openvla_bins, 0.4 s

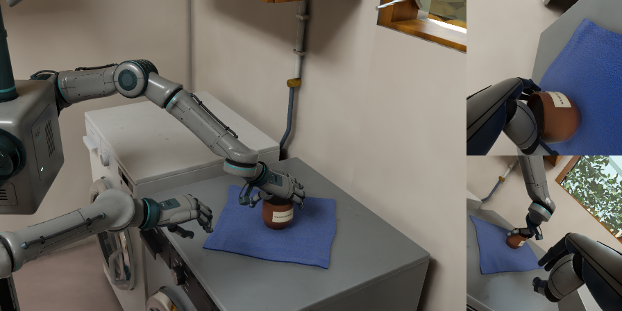R -84 164 1170, 40 66 64, 77 -62 16, 21, tips 15 29 122, 21 65 123, 4 65 123, -12 65 120, -28 67 108. L 120 137 1413, -3 56 83, -100 -2 -2, 93, tips 15 19 117, 21 -113 113, 4 -114 118, -13 -114 114, -29 -113 89. Camera 1693, 3 -88 -47

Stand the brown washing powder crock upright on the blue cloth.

128 128 128 128 128 128 56 128 128 128 128 128 128 128 128 128 128 128 128 128 128 128 128 113 120 128 128 128 255 129 120 132 128 137 133 128 139 132 128 137 132 128 136 134
